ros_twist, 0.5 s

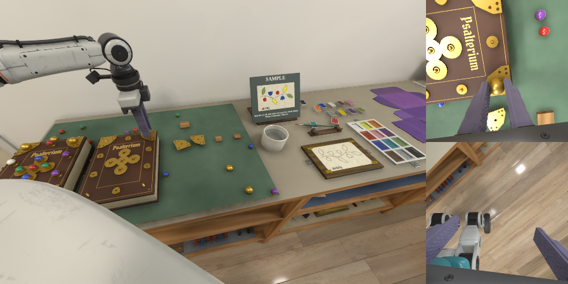R 311 -309 295, 0 0 -100, -17 -98 0, 128. L 415 439 97, 0 0 -100, 78 63 0, 25. Base. Head 27 46. Camera 142 37 480, 62 32 -72, 46 -89 0

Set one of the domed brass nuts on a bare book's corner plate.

right_twist: {linear: {x: 0.000, y: 0.000, z: 0.000}, angular: {x: 0.00, y: 0.00, z: 0.00}}
right_gripper: {position: 0.128}
left_twist: {linear: {x: -0.002, y: 0.003, z: -0.010}, angular: {x: 0.00, y: 0.00, z: 0.00}}
left_gripper: {position: 0.000}
cmd_vel: {linear: {x: 0.000, y: 0.000}, angular: {z: 0.000}}
head: {pan: 0.00, tilt: 0.00}
